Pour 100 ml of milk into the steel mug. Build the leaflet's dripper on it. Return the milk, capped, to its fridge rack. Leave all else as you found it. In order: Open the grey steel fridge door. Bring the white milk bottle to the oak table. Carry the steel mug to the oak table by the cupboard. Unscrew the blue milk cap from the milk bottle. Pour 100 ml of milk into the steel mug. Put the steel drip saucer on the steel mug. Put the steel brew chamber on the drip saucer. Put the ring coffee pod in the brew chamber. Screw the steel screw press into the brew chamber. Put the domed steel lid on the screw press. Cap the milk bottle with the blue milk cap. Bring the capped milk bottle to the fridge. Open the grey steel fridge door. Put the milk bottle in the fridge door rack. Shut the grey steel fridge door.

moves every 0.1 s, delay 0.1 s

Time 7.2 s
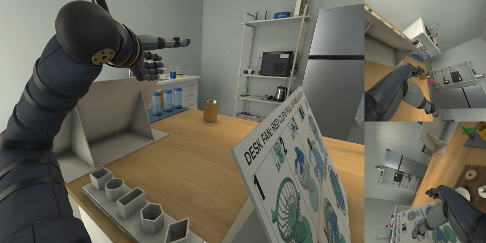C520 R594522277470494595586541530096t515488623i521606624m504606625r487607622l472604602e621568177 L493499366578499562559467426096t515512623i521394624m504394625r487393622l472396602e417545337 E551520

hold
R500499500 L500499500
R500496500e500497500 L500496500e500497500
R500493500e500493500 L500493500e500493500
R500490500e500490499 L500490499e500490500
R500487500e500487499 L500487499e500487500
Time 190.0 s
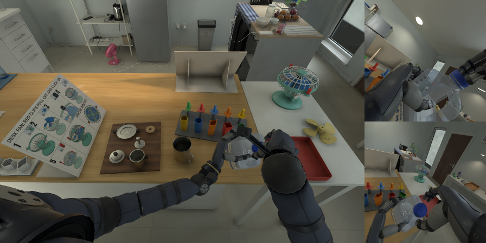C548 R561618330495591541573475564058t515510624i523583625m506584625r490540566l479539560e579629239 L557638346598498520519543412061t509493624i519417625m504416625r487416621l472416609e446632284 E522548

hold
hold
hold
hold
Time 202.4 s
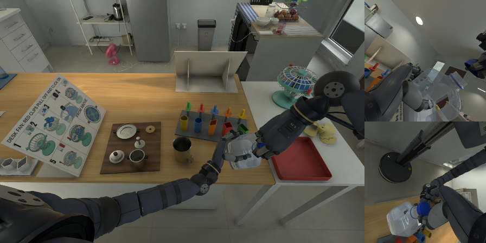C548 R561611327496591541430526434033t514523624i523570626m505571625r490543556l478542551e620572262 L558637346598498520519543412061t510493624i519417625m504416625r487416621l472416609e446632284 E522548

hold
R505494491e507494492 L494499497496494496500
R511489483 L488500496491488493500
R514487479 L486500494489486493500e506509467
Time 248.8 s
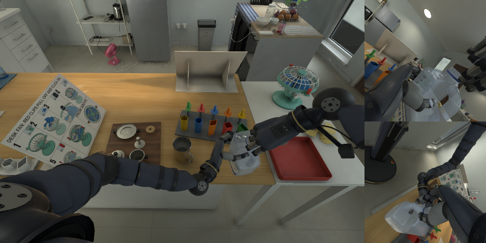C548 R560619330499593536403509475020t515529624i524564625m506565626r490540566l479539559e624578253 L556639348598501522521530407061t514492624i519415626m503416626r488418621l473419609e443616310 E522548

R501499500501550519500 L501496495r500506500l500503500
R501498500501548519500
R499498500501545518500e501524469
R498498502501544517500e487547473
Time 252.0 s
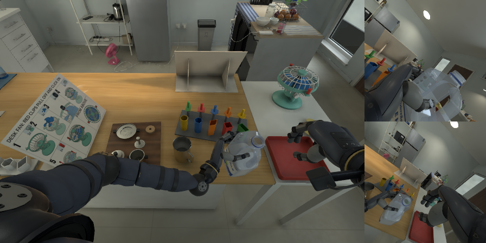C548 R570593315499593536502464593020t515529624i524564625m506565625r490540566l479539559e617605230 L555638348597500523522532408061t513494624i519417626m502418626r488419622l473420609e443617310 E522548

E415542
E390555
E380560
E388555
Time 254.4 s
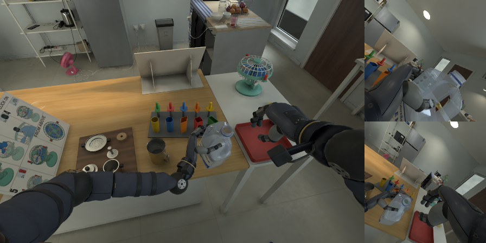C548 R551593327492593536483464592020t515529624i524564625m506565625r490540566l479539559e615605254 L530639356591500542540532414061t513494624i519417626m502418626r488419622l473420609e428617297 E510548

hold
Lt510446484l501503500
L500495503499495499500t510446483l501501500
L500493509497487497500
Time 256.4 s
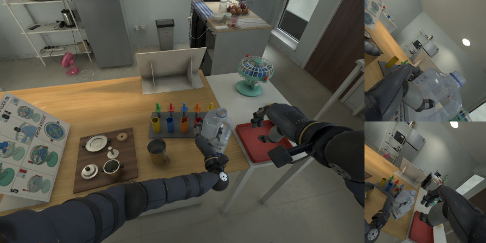C548 R551593327492593536483464592020t515529624i524564625m506565625r490540566l479539559e615605254 L530643372544495590590511457061t513493624i520417626m503417626r488419621l474419609e466620290 E510548

L499511499e509495503
L499512499t512446483i499530493r501506500l499502500e510495502
L499511499e511496500
L500509499e509498498
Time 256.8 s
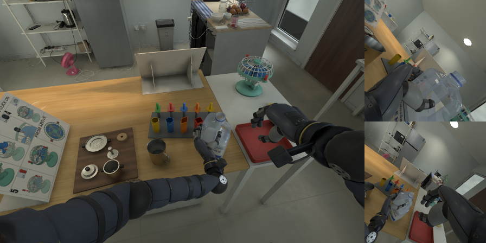C548 R551593327492593536483464592020t515529624i524564625m506565625r490540566l479539559e615606254 L529649372544495590590511457061t513494624i519417625m503417626r488419622l473420609e470618291 E510548

L500506499
L500504499
L500504498
hold
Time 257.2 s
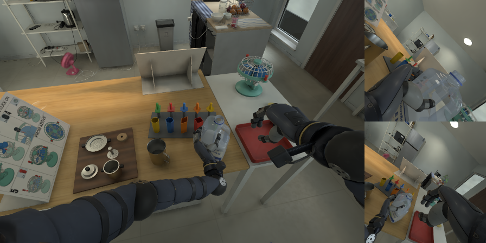C548 R551593327492593535483464592020t515529624i524564625m506565625r490540566l479539559e615606254 L529653372544495590590511457061t514494624i518417625m503418626r488419622l473420609e473618290 E510548

L500499499
hold
Lt510446483m501517496l501502500
R500499499
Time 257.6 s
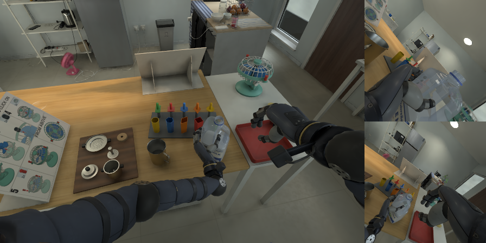C548 R551593327492593536483464592020t515529624i524564625m506565625r490540566l479539559e615606254 L529653373544495590590511457061t514494624i518417625m503418626r488419622l473420609e474618290 E510548

hold
hold
Le499498503
hold
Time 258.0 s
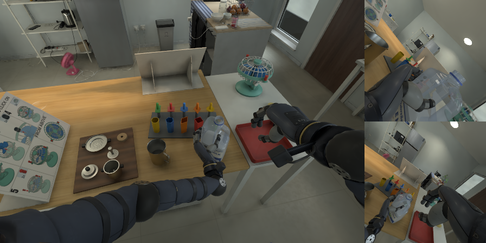C548 R552593327492593536483464592020t515529624i524564625m506565625r490540566l479539559e615605254 L529653373544495590590511457061t514494624i518417625m502418626r488419622l473420609e474618290 E510548

L500499499e500496506
L500500499e503495505
L500502499e505496502
Le504499500
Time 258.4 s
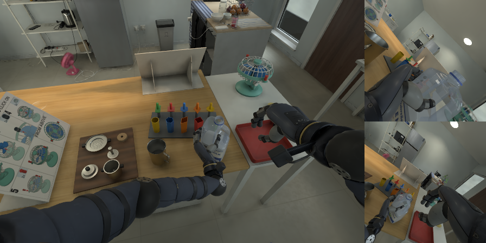C548 R552593327492593536483463592020t515529624i524564625m506565625r490540566l479539559e615605254 L530654373544494590590511457061t515494624i518417625m503418626r488419622l473420609e476616291 E510548

hold
hold
L499501499499500499500
hold
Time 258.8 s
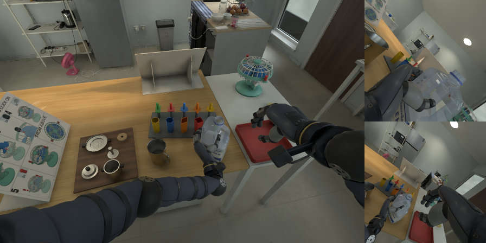C548 R552593327492593536483463591020t515529624i524564625m506565625r490540566l479539559e616606254 L530654373544495590590512457061t515493624i519417625m503418626r488419622l474420609e475616292 E510548

hold
L500498500500500499500t507446483l499502500
hold
hold
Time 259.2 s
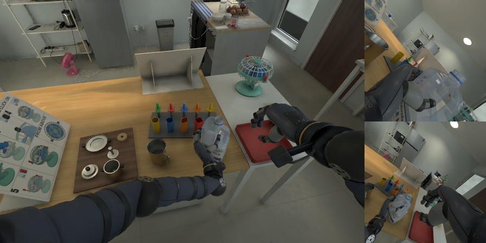C548 R552593327492593536483463591020t515529624i524564625m506565625r490540566l479539559e615606254 L530654373544495590589512457061t515493624i519417625m503418626r488419622l473421609e475616292 E510548

hold
Li501530494r500506499l501503500
L500498499
hold
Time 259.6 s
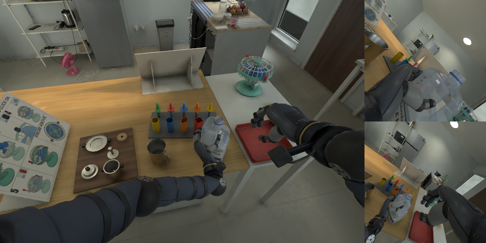C548 R552593327492593536483463592020t515529624i524564625m506565625r490540566l479539559e615605254 L529654373544495590589512457061t515493624i519417625m503418626r488419622l473421609e475616292 E510548

hold
hold
hold
Lt507446484
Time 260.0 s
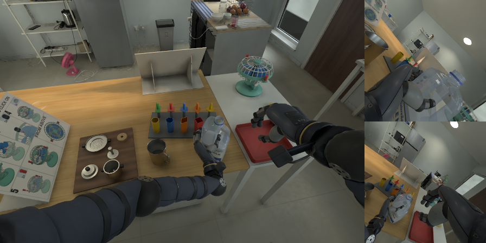C548 R552593327492593536483464592020t515529624i524564625m506565625r490540566l479539559e615605254 L530654373544495590590512457061t515494624i519417625m503418626r488419622l473421609e475616292 E510548

hold
hold
L499500499500500500500t504463493i500520497m501511498r500504499l500502500
L499502499t501491500i500505500m500503500r500501500l500501500
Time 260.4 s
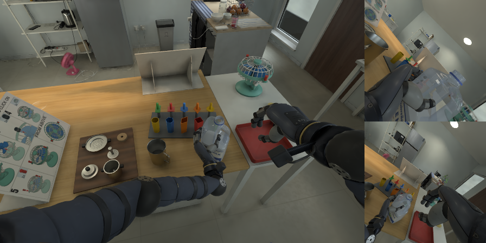C548 R552593327492593536483463592020t515529624i524564625m506565625r490540566l479539559e615605254 L530654373544495590590512457061t515494624i519417625m503418626r488419622l473421609e475616292 E510548

L499503498t500501500i500499500m500499500r500499500l500499500
Lt500502500i500498500m500497500r500497500l500497500
Lt499502500i500497500m500496500r500496500l500496500
Lt499504499i500495500m500495500r500495500l500493500
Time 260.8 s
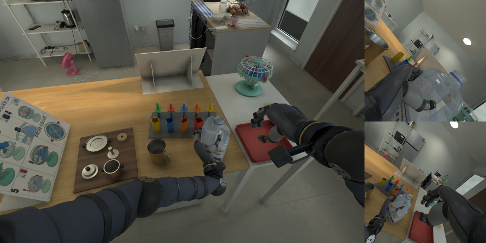C548 R552593327492593536483463591020t515529624i524564625m506565625r490540566l479539559e615606254 L530654373544495590589512457067t516497624i519414626m503415626r488417622l473419609e476616292 E510548

Lt499511499i501486500m501489499r500488500l500489499
Li501488500m501491499r500489500l500490498
Li501495499m501495499
Lt498503500i501503500l499496498
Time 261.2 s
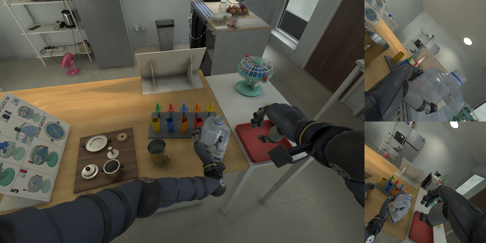C548 R552593327492593536483463591020t515529624i524564625m506565625r490540566l479539559e616606254 L529654373544495590590512457086t516504624i520401626m503405626r488405622l473407607e475616292 E510548

L501500500500500500500t498502500l499498500
Lt498501500l499500500
Li500501500
Ll500499500
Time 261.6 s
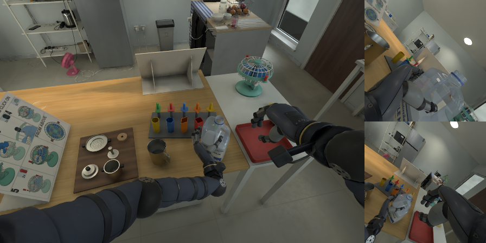C548 R552593327492593536483463591020t515529624i524564625m506565625r490540566l479539559e616606254 L529654373544495590590511457084t516503625i521404626m504405625r488404622l472405607e476616292 E510548

Lt498501500
Lt498501499
L499500499
L496500493t498501499
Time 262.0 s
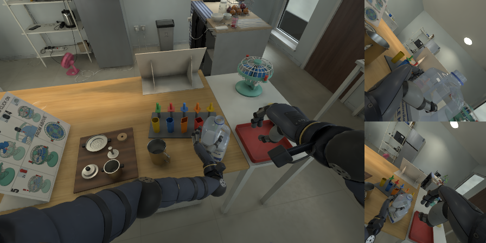C548 R552593327492593536483463591020t515529624i524564625m506565625r490540566l479539559e616606254 L530654373544495590590511457083t515503624i521405626m504405625r488404622l472403606e475616292 E510548

L493501487t498500500
L490500482
L488500478t499499500
L487500475t500498500
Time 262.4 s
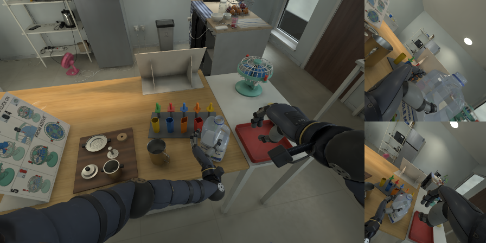C548 R552593327492593536483463591020t515529624i524564625m506565625r490540566l479539559e615605254 L526654366543496590590512457084t514503624i521405626m504405625r488404622l472403606e466620292 E510548

L487498472
L485494470t501499500
L484492468
L484489468e471510489
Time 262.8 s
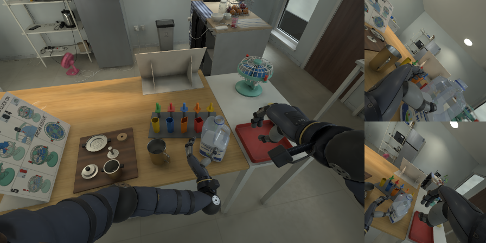C548 R552593327492593536483463591020t515529624i524564625m506565625r490540566l479539559e615606254 L520653354544496590590512457082t514502624i521405626m504405625r488404622l472403606e454624289 E510548

L486489471e475511485
L491493484e486507489
L498497495
hold
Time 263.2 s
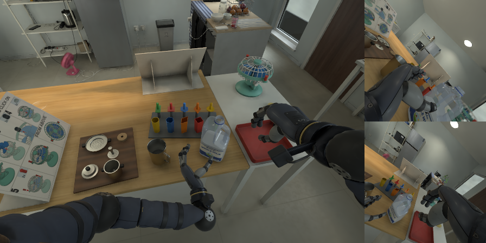C548 R552593327492593536483463591020t515529624i524564625m506565625r490540566l479539559e616605254 L516649345543496590590512457082t515502624i521405626m504405625r488404622l472403606e447627286 E510548

hold
hold
L499500500
L499501500
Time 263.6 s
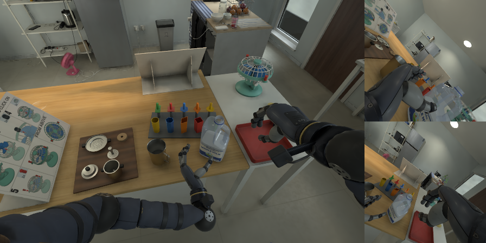C548 R552593327492593536483463591020t515529624i524564625m506565625r490540566l479539559e615605254 L516649344544495590590512457082t515502624i521405626m504405625r488404622l472403606e447627285 E510548

L500501501
hold
hold
hold
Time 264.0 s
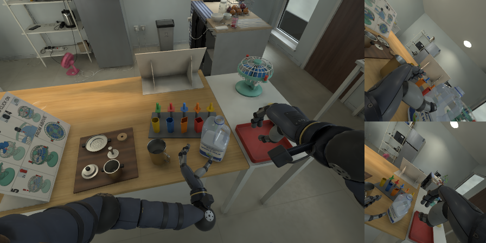C548 R552593327492593536483463591020t515529624i524564625m506565625r490540566l479539559e615605254 L516650345544495590590512457082t515502624i521405626m504405625r488404622l472403606e447627285 E510548

L482489500e478502496
L464479501
L456475502e449497496
L456473503e452495493
